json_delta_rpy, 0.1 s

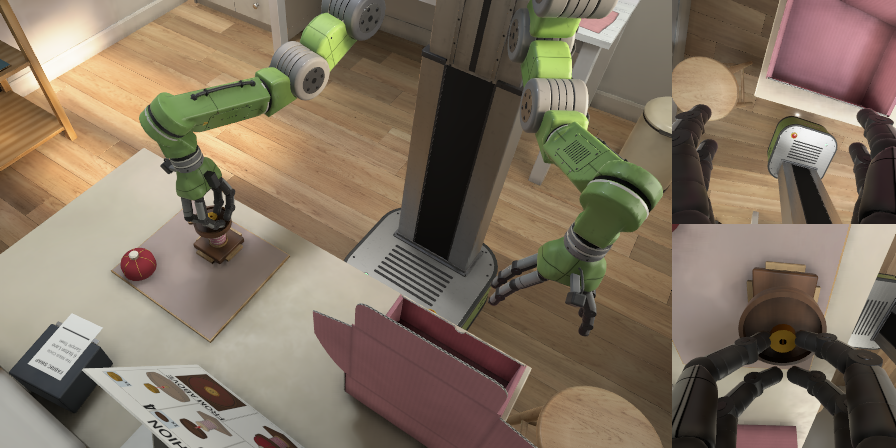R 576 -234 114, -4 22 -98, -99 -15 0, 19, tips 18 -18 146, 18 17 145, -18 10 143, -18 -9 143. L 433 399 214, 14 -7 -99, 32 -94 11, 126, tips 18 74 147, 18 -74 147, -18 -74 147, -18 74 147. Base. Camera 984 405 974, -49 -39 -78, -61 79 -1

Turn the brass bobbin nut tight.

{"right": {"rotation": {"roll": 0.0, "pitch": 0.0, "yaw": -0.4}, "grip": 0.02, "thumb": {"thumb_x": 0.1, "thumb_y": 1.7, "thumb_z": -0.5}, "index": {"index_x": 0.0, "index_y": -1.7, "index_z": -0.5}, "ring": {"ring_x": 0.0, "ring_y": 1.0, "ring_z": -0.2}}}
